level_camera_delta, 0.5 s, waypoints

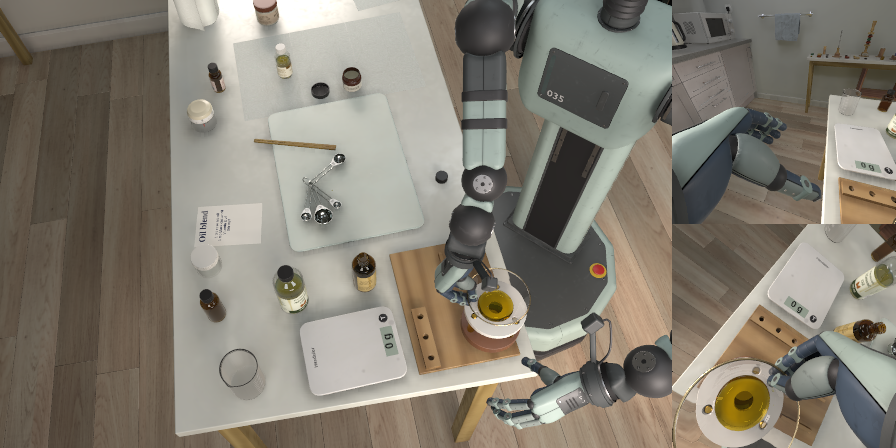R 168 1060 468, 55 82 -15, -83 55 -2, 0, tips 13 35 104, 18 44 105, 4 44 104, -11 39 102. L 203 978 287, -54 69 49, 67 0 74, 75, tips 12 5 105, 18 -83 106, 3 -83 106, -10 -83 103. Base. Camera 1196, -6 86 51, 100 7 0

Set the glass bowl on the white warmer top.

R499504500500500500501t501524488i499483492m500494497r501498499 L500500500500500500499t500499500i500501500m500500500r500500500 B500500500
